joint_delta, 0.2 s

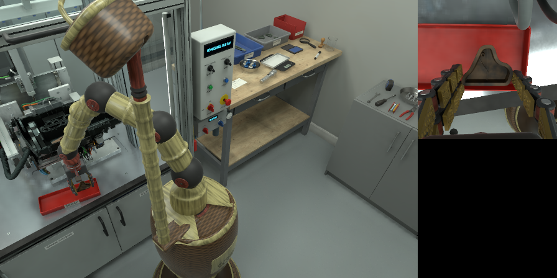R joints -26 24 34 90 -7 28 48, 556 240 771, 8 -3 -100, -27 -96 1, 71. Torso joints 165. Base. Camera -551 527 1973, 50 -55 -67, -73 -68 2

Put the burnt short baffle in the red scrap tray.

R499504506499487487518492
